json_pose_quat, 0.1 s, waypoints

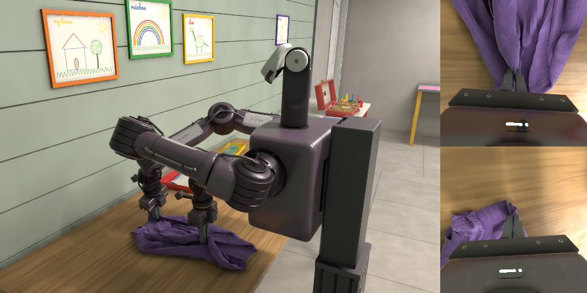R 586 -32 819, 17 -31 -94, -2 -95 31, 2. L 335 16 825, 0 -6 -100, 0 -100 6, 5. Base. Camera -254 885 1486, 49 -81 -31, -85 -52 0
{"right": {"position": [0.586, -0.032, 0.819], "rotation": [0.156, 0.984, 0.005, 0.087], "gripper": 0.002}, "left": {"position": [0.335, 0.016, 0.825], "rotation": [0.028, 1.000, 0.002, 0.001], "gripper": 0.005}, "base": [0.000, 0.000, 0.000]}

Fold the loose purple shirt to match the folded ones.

{"right": {"position": [0.586, -0.022, 0.810], "rotation": [0.184, 0.979, 0.004, 0.088], "gripper": 0.000}, "left": {"position": [0.335, 0.012, 0.821], "rotation": [0.034, 0.999, 0.002, 0.000], "gripper": 0.000}}
